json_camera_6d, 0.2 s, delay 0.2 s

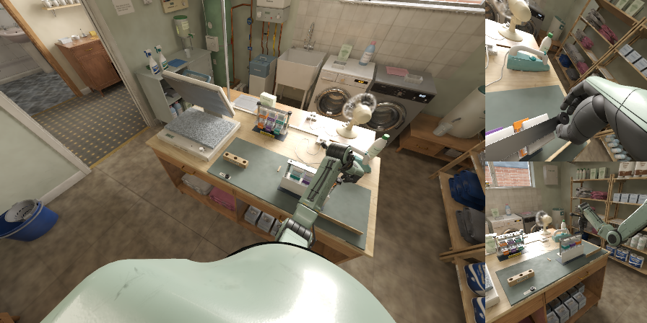R 471 84 824, 0 63 78, 99 -12 9, 32, tips 19 30 148, 30 81 150, 8 81 150, -13 48 80. Base. Camera 944, 0 -63 -78
{"arm": {"position": [0.471, 0.084, 0.824], "rotation": [-0.153, -0.766, 0.625, 0.988, -0.121, 0.093], "gripper": 0.032, "thumb": [0.019, 0.030, 0.148], "index": [0.030, 0.081, 0.150], "middle": [0.008, 0.081, 0.150], "ring": [-0.013, 0.048, 0.080]}, "base": [0.000, 0.000, 0.000]}

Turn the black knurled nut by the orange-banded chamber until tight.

{"arm": {"position": [0.471, 0.084, 0.824], "rotation": [-0.152, -0.766, 0.625, 0.988, -0.121, 0.092], "gripper": 0.023, "thumb": [0.019, 0.030, 0.148], "index": [0.030, 0.074, 0.150], "middle": [0.008, 0.073, 0.150], "ring": [-0.013, 0.049, 0.079]}, "base": [0.000, 0.000, 0.000]}
